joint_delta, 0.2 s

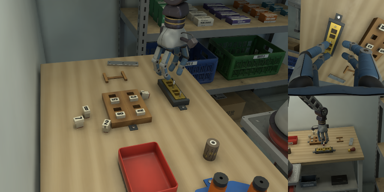R joints 49 16 125 1 41 -71, 581 -306 892, -2 4 -100, 93 36 0, 32, tips 18 -24 147, 18 24 147, -18 24 147, -18 -24 147. Torso joints 333. Base. Camera 913 366 1299, -29 -77 -57, -95 31 6

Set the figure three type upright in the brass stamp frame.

R481522467490539342501t500500500i500501500m500501500r500499500 B500500500
